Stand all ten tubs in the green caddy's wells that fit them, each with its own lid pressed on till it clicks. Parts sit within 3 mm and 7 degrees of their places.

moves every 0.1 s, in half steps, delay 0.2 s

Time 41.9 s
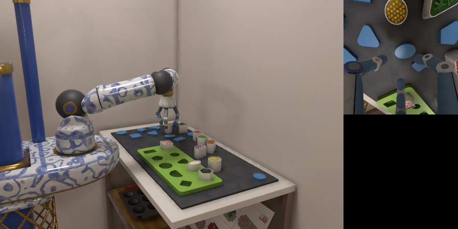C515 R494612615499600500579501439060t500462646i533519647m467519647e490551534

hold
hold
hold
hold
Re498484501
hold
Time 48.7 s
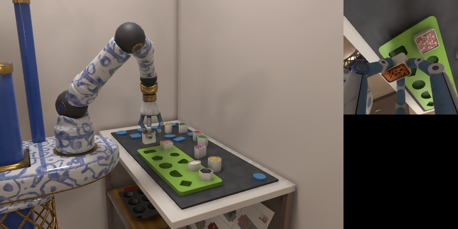C515 R476606560501600499584499446033t500474647i520511647m478512646e467502490

R503536503499500503500t500508497i493495497m509494496
R503540501499500503500e527524513
R501534502e523522508
R500526500m508493496
R500518500
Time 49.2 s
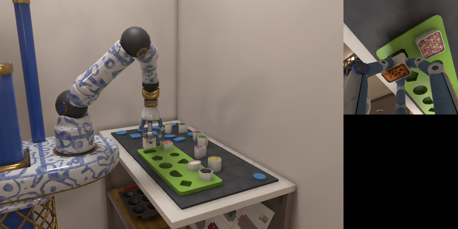C515 R476615560498600498584500446032t500474646i519511646m479512646e473507493

R500514500t500505498i496498498m506495497
R500514500
R500514500
R500514500i497498499
R500512500
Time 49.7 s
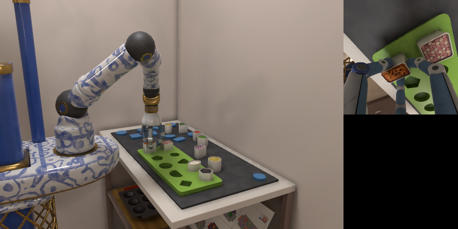C515 R476620560499600498584500446033t500474646i520511646m479512646e475509495

R500508500
hold
Rt500506498i496497498
Rt500507498i495496498m507494497
Rt500505498i496497498m506495497
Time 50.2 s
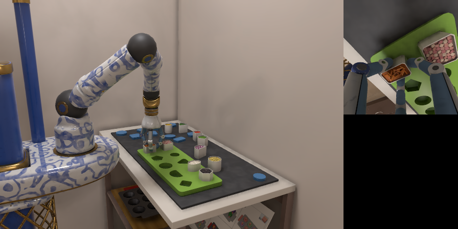C515 R476621560499600498584500446034t500473646i520511646m478513646e475510496

R500500500t500502499i499499499m502498499
Rt500499500i501500500m499500500
R500498500t500499500i501501500m499501500
R500496500t500498500i502501500m498501500
R499486498t500498500i503502500m498501500
R499470498t500498500m498501500
R500446500i504503500
R500426500m499501500
R500416500m499501500e463468474
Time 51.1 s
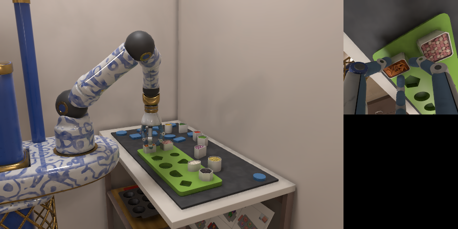C515 R476615560499600499584500446041t500470646i524514646m475514646e472507493

R497418499e466474475
R500438500e475482482
R500460500e485490491
R500480500
hold
